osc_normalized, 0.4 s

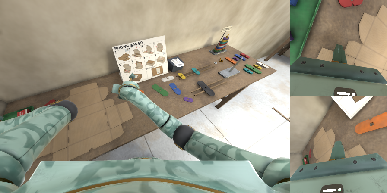R 511 162 137, 57 46 -68, 9 -86 -50, 0. L 318 606 48, 47 8 -88, 58 -78 24, 0. Base. Head 0 54. Camera 131 0 606, 58 0 -81, 0 -100 0

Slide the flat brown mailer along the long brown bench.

[0.053, 0.097, -0.427, -0.012, 0.057, -0.003, 0.99, 0.000, 0.000, 0.000, 0.000, 0.000, 0.000, 1.00, 0.000, 0.000, 0.000, 0.000, 0.000]
